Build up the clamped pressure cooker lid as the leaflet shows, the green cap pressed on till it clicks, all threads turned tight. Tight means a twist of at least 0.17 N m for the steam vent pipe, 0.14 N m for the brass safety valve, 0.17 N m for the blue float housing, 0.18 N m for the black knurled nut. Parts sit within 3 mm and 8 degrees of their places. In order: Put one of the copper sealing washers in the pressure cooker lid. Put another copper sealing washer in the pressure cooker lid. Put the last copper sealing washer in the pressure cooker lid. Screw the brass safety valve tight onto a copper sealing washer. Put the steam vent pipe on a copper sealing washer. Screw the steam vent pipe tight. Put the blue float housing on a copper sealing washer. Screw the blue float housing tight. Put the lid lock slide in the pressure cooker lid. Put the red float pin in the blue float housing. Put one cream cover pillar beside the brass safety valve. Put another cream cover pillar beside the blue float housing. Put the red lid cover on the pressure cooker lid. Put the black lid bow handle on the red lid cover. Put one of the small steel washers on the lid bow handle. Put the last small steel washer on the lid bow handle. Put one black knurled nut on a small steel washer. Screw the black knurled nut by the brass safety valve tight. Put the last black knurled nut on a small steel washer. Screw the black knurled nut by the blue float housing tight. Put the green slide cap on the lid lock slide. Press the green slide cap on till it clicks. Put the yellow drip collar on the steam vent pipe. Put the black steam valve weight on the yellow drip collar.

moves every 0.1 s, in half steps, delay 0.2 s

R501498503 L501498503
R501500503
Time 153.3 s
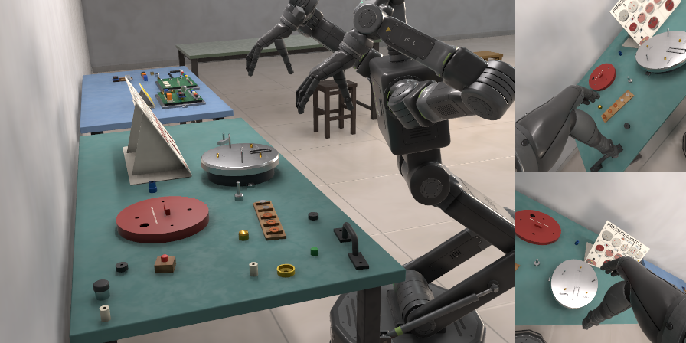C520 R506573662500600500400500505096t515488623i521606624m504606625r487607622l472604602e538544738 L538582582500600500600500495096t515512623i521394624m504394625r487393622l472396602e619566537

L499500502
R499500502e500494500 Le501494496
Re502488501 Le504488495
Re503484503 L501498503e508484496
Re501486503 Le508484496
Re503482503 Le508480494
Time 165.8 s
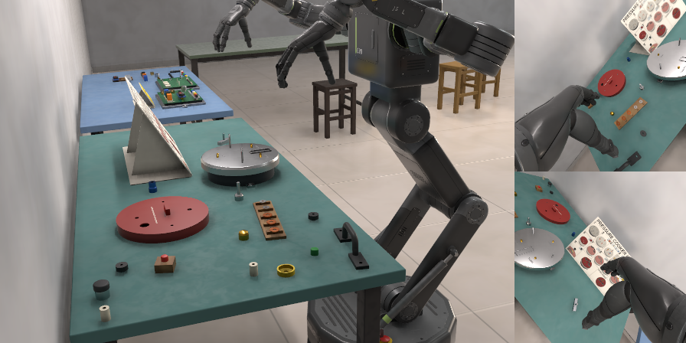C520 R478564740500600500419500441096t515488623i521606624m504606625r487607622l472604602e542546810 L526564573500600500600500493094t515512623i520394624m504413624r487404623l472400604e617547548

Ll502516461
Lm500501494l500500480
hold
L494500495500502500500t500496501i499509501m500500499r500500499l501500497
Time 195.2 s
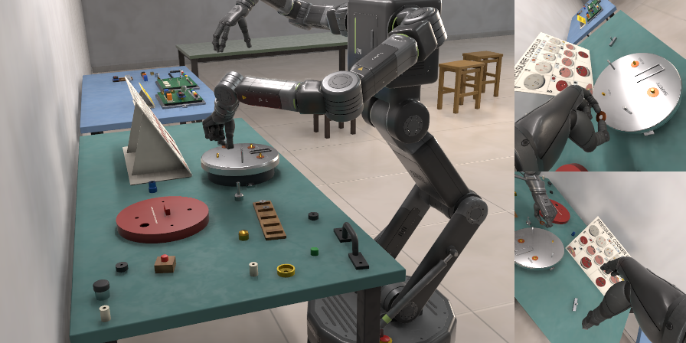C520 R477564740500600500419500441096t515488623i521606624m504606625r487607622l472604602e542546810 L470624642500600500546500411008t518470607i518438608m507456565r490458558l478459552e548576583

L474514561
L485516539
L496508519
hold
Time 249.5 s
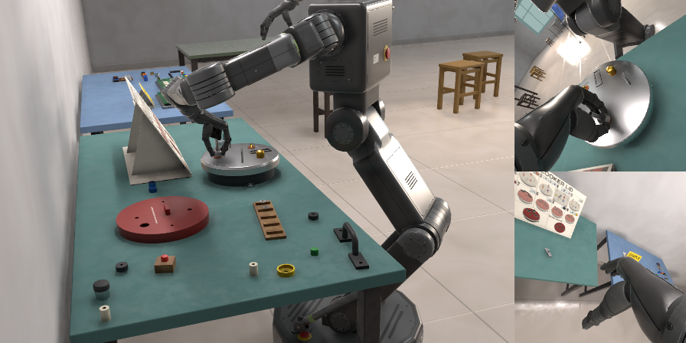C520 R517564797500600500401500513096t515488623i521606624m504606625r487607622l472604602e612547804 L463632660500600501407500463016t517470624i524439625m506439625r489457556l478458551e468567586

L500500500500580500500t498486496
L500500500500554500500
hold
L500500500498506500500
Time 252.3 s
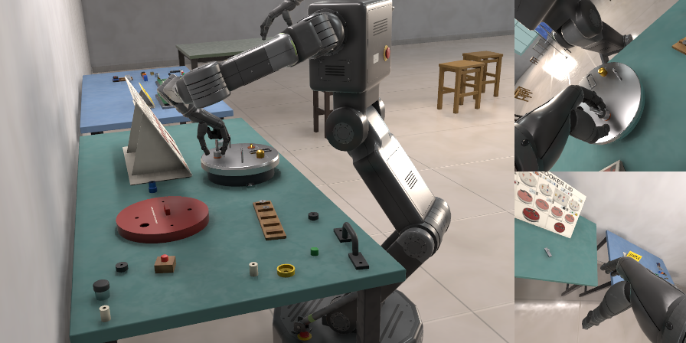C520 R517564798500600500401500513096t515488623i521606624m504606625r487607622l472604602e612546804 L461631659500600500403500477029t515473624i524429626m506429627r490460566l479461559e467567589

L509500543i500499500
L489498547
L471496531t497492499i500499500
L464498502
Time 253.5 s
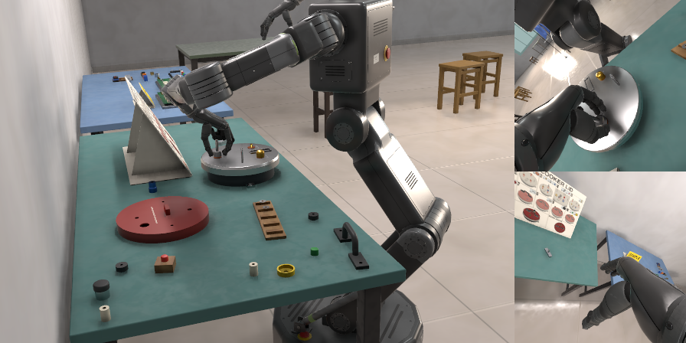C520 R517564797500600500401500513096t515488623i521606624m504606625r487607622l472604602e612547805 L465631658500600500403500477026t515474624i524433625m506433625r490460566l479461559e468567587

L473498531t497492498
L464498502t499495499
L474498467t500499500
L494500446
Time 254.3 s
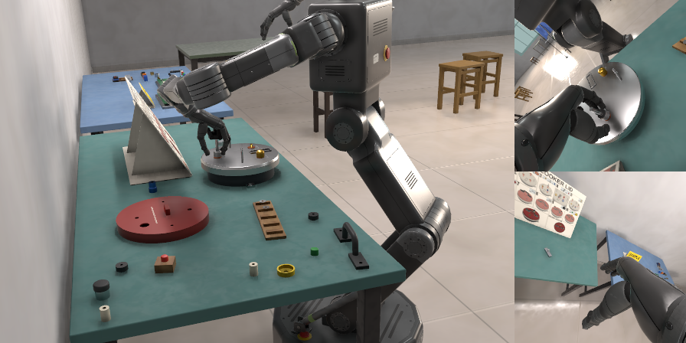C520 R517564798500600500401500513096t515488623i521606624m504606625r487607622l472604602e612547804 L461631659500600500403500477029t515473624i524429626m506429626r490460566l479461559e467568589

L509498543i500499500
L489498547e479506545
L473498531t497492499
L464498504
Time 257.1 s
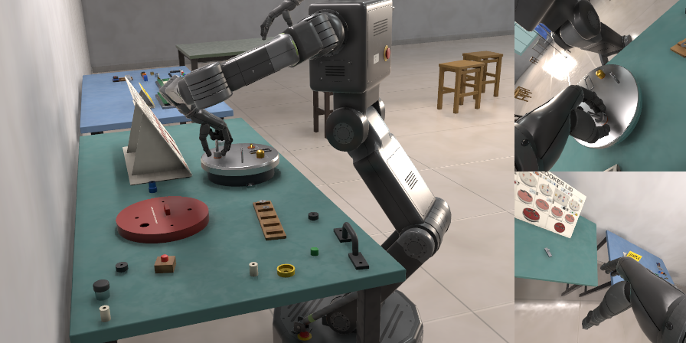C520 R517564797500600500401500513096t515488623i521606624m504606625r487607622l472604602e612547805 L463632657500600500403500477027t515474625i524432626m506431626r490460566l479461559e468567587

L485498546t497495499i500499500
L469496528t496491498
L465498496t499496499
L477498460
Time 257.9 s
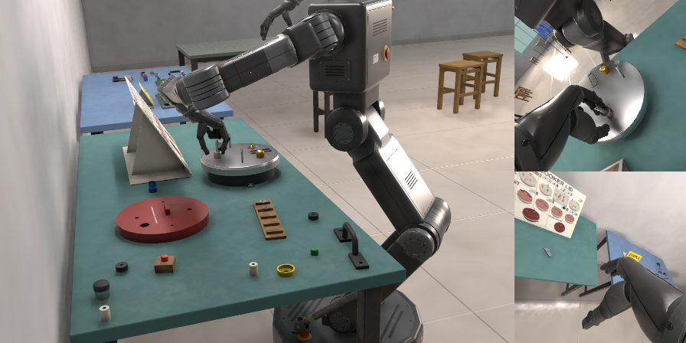C520 R517564798500600500401500513096t515488623i521606624m504606625r487607622l472604602e612547804 L460632660500600500403500477029t515473624i524426626m506433626r490460566l479461559e466569591

L523500530i500501500m500502499
L503500546i500499500
L485498546t498495499
L471496527t497492498m500499500
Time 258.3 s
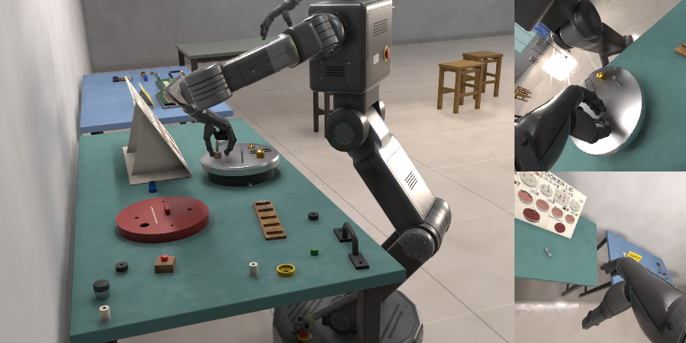C520 R517564797500600500401500513096t515488623i521606624m504606625r487607622l472604602e612547804 L466632659500600500403500477030t517478626i524434625m506433625r490460566l479461559e467568588

L465498496
L477500460t500499500
L498500444t500501500
L519500450
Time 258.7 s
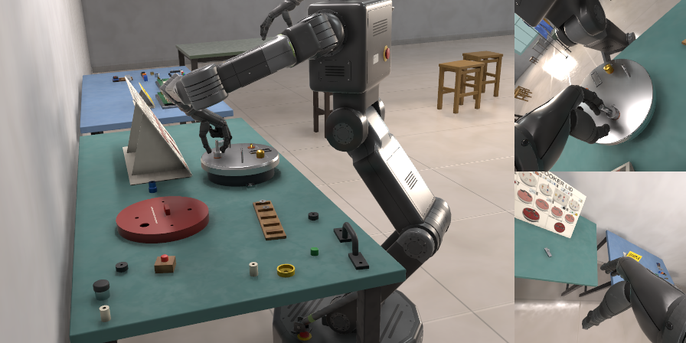C520 R517564798500600500401500513096t515488623i521606624m504606625r487607622l472604602e612547805 L461632665500600500403500477025t515473624i524433625m506433625r490460566l479461559e465569594

L530498477i500508499
L533498506m501504499
L526500531i500501500
L503500546i500499500m500501500e482504536
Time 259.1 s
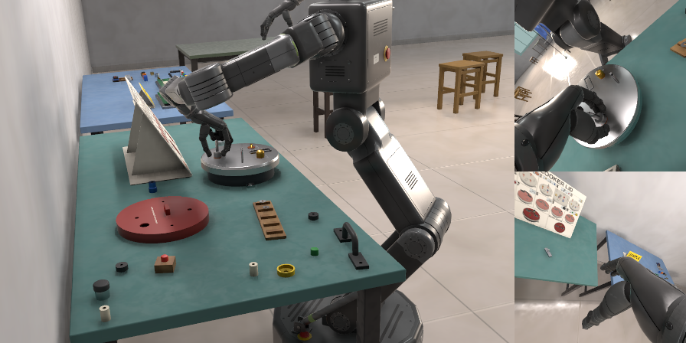C520 R517564797500600500401500513096t515488623i521606624m504606625r487607622l472604602e612547805 L463632657500600500403500477027t514473624i524432625m506431626r490460566l479461559e468568587

L485498546
L471496525t497492499
L465498496t500497500
L476498460
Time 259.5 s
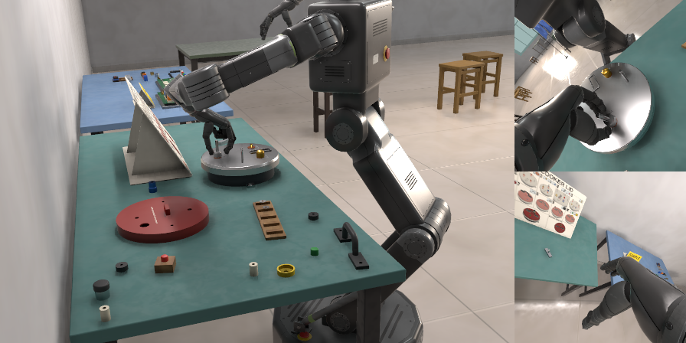C520 R517564797500600500401500513096t515488623i521606624m504606625r487607622l472604602e612547804 L464632664500600500403500477028t515476624i524433625m506433625r490460566l479461559e465569593

L492500447
L499500456t500501500i500504499
Li500509499
Li499509498
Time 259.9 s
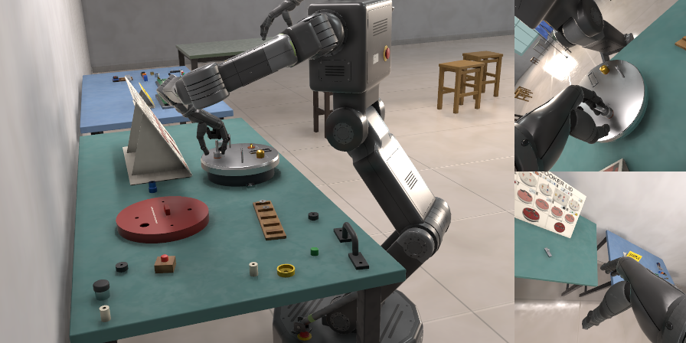C520 R517564798500600500401500513096t515488623i521606624m504606625r487607622l472604602e612547804 L460632661500600500403501477030t515473624i524425626m506432625r490460566l479461559e466568591

Li499509498m501508498
Lm501509497
Li498508498m501511497
L497500492i498509498m500512496
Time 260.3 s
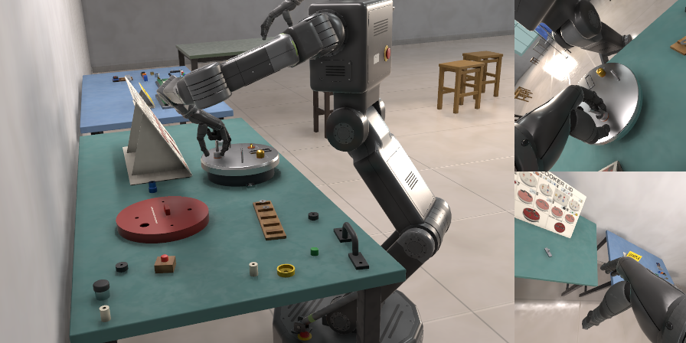C520 R518564797500600500401500513096t515488623i521606624m504606625r487607622l472604602e612547805 L461632659501600501403501477031t515474624i525430626m506426627r490460566l479461559e467568589

L511500489m500513496
L525498491m500513496
L529498509m500512496
L523498530i500497501
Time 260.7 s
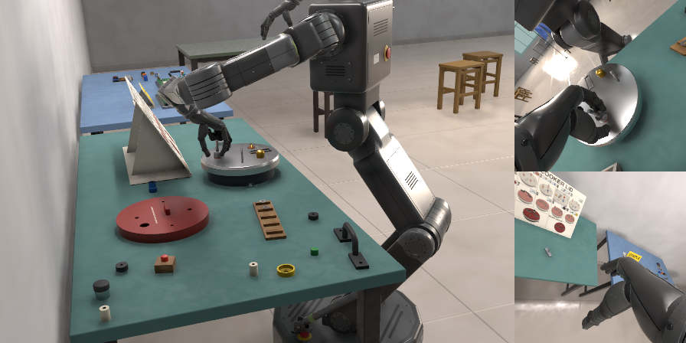C520 R517564797500600500401500513096t515488623i521606624m504606625r487607622l472604602e612547805 L462632658500600500403500477027t515474624i523435625m507429626r490460566l479461559e467568588

L505498544i501495502m500502500
L487498546t498495499i501495501m500494502
L471498527t498492499m500493503
L465498496t500496500m500494502
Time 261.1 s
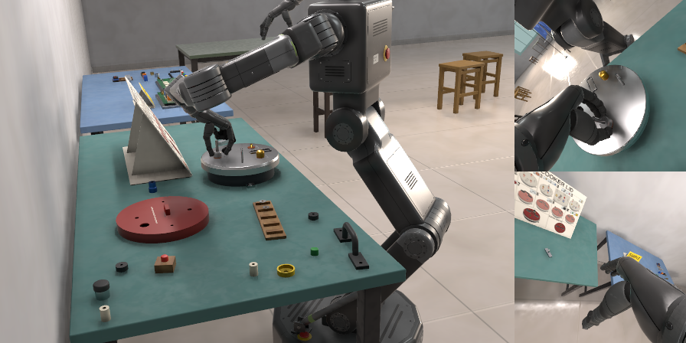C520 R517564797500600500401500513096t515488623i521606624m504606625r487607622l472604602e612547804 L465632662500600500403500477027t516480625i523436625m507441622r490460566l479461559e467569590

L475498460t500499500
L496500444t500501500e514480460
L519500452e516484460
L530498477i500508499
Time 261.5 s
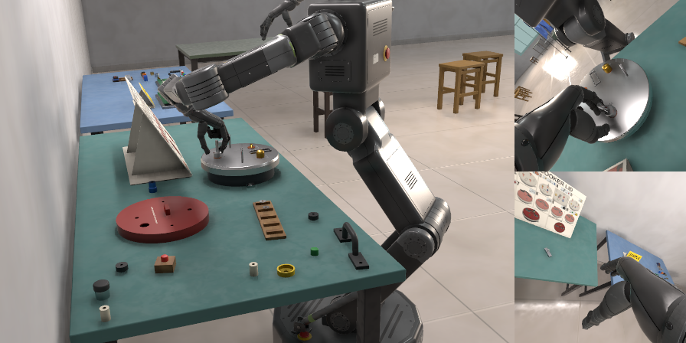C520 R517564798500600500401500513096t515488623i521606624m504606625r487607622l472604602e612547804 L460632663500600501403500477027t515473624i524429626m507433625r490460566l479461559e465569593

L533500504
L523500530i500501500m500502499
L505498546i500499500
L487498546t498495499
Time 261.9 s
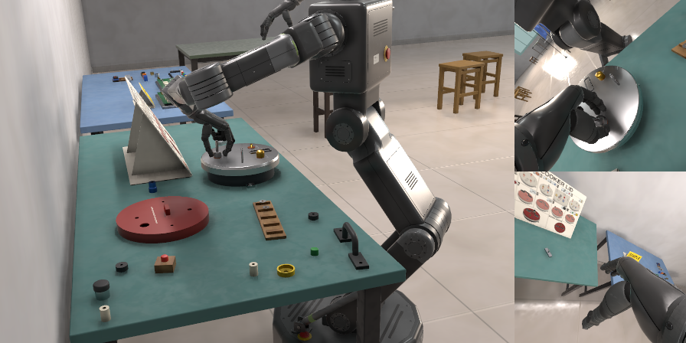C520 R517564797500600500401500513096t515488623i521606624m504606625r487607622l472604602e612547805 L465632658500600500403500477026t515474624i524433625m507432625r490460566l479461559e468568588

L471498527t497492499
L465498496
L476498462t500499500
L496498444t500501500
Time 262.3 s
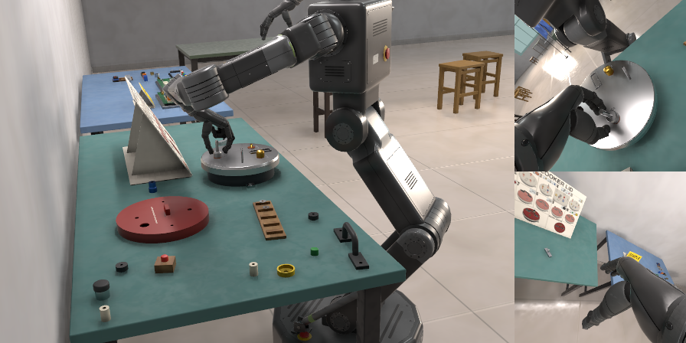C520 R517564797500600500401500513096t515488623i521606624m504606625r487607622l472604602e612547804 L463632665500600500403500477026t515474624i524433625m507433625r490460566l479461559e465570594

L519500450
L529500475i500509499
L533500504
L526500531i500501500e490502519
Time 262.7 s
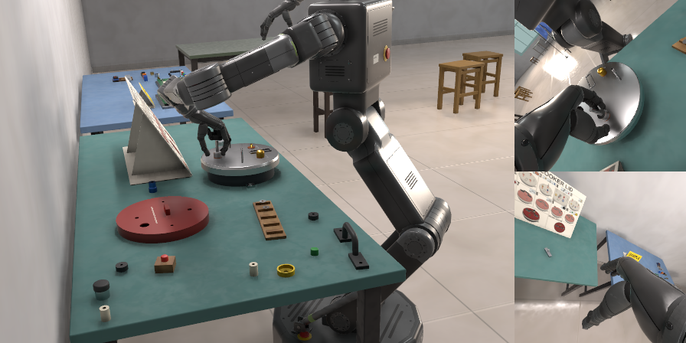C520 R517564798500600500401500513096t515488623i521606624m504606625r487607622l472604602e612547805 L461632659500600500403500477029t514473624i524430626m506429626r490460566l479461559e467568589

L505498546i500499500
L485496546t498495499
L471496527t497491499
L465498496t500496499
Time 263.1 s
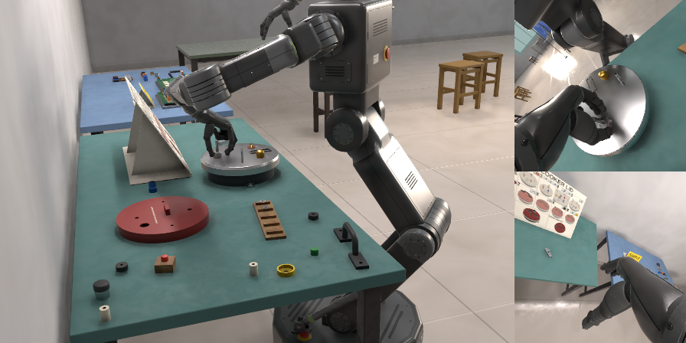C520 R517564797500600500401500513096t515488623i521606624m504606625r487607622l472604602e612547804 L465632662500600500403500477032t517480625i524434625m507433625r490460566l479461559e466568590

L477500460t500499500
L492500447t500501500
L499500456
Li500509498
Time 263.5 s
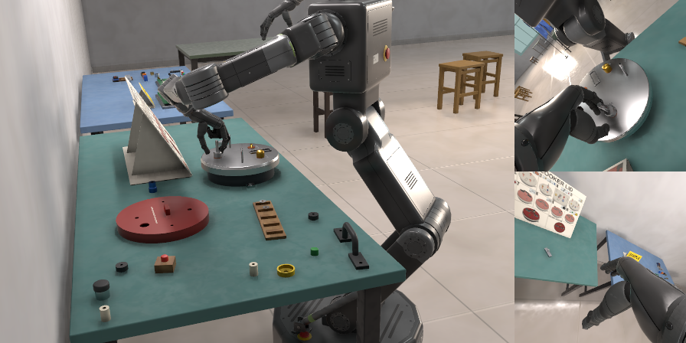C520 R517564798500600500401500513096t515488623i521606624m504606625r487607622l472604602e612547804 L460632663500600501403500477027t515472624i524429626m507433625r490460566l479461559e465569593

Li499508498
Li499507499m500508499
Li498507499m500509498
Li498508499m500510498
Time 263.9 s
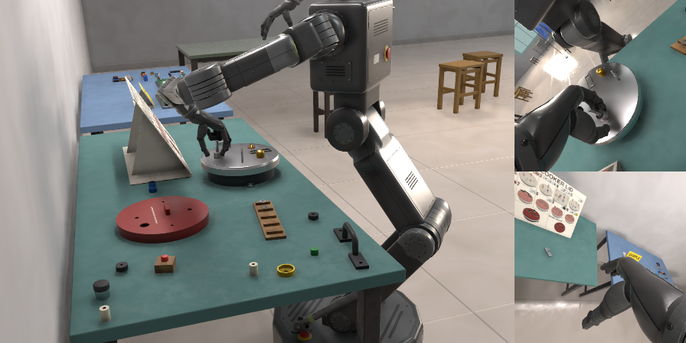C520 R518564797500600500401500513096t515488623i521606624m504606625r487607622l472604602e612547805 L461632659500600501403501477031t514473624i525430626m506427626r490460566l479461559e467568589

L505498491m501511497
L519500488i499509498m501512496
L528500499m500511496
L530498519i500501500m500509497
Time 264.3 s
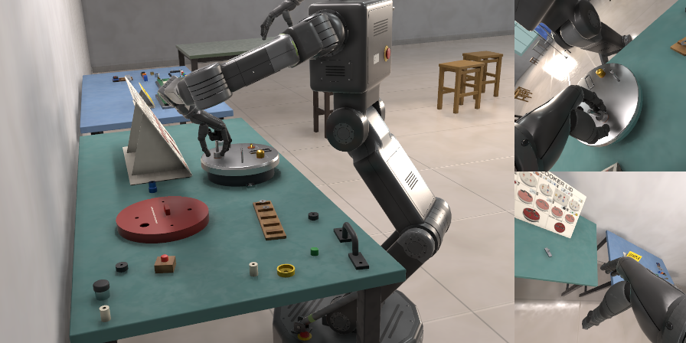C520 R517564797500600500401500513096t515488623i521606624m504606625r487607622l472604602e612547805 L462632658500600500403500477027t514473624i523434625m506430626r490460566l479461559e467568589

L516498538i501495501
L495498547t499497500m500496502
L476496537t497492499m500493502e482502538
L465498514t499493499i500498500
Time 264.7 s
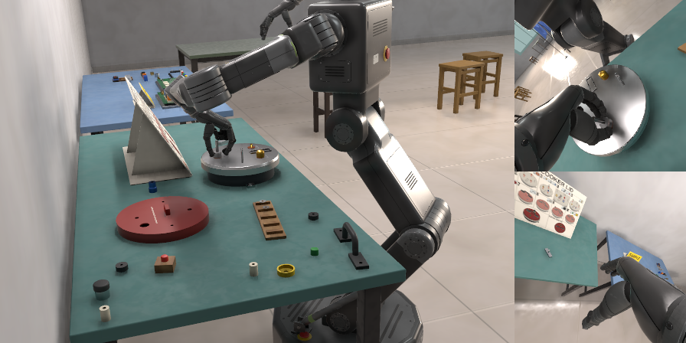C520 R517564797500600500401500513096t515488623i521606624m504606625r487607622l472604602e612547804 L465632662500600500403500477028t517480625i524435625m507440623r490460566l479461559e467569589

L469498477t500498500
L486500449t500501500
L496498450
L500500464i501507499
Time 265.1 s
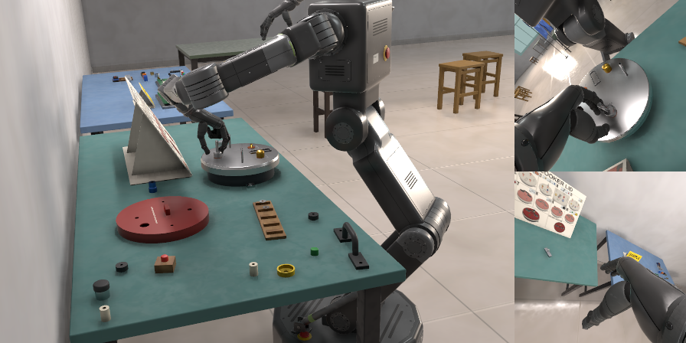C520 R517564798500600500401500513096t515488623i521606624m504606625r487607622l472604602e612546804 L460632664500600501403500477027t515473624i523429626m507433625r490460566l479461559e465569594

Li500510499
L498500484i499512499
Li498513498
L500500486i498514497
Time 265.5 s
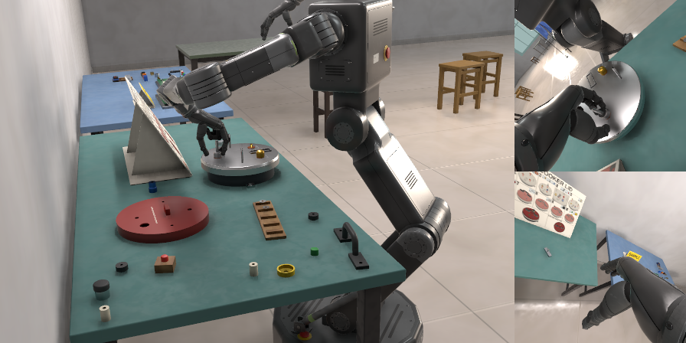C520 R517564798500600500401500513096t515488623i521606624m504606625r487607622l472604602e612546805 L460632660500600501403500477031t515474624i525425626m505431625r490460566l479461559e467568590

L513500494i498515497m502502500
L520498500t500497500i499509498m502501500
L515500504t500496500i500502499m500501499
L506502503t500496500i500498500
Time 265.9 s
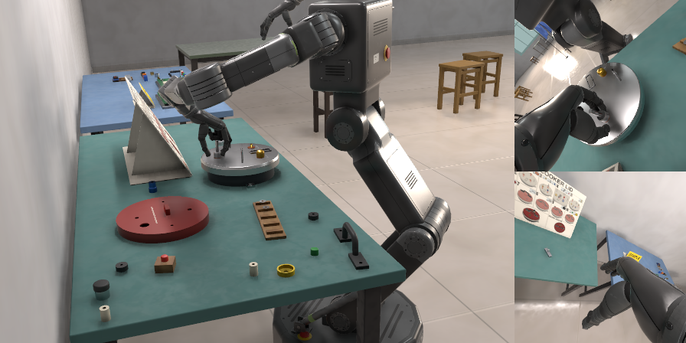C520 R517564797500600500401500513096t515488623i521606624m504606625r487607622l472604602e612546805 L462632659500600500403500477027t515474624i524433626m506431626r490460566l479461559e467568589

L502504502t500496500m500499500
Lt501495499i499502500m500503500
Lt502483494i499509498m500509497r500500498l500500498
L502498500500510500500t503471488i498515496m499514495r500500497l501500497
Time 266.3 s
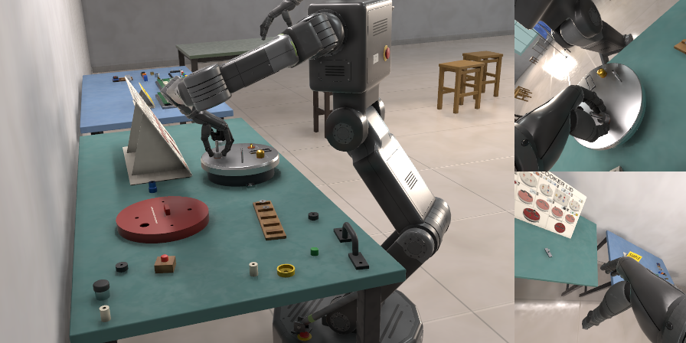C520 R517564797500600500401500513096t515488623i521606624m504606625r487607622l472604602e612546804 L463633660500600500403500477024t515470625i524433625m506431625r490460566l479461559e467569589

L502498500500538500500t504466484i498516495m499514494
L504496500500564500500r500500497l501499497e477500547
L504496500500578500500t504467484i498518493m500513494r500500497
L504496498500580500500t501467484m500512495l500500498
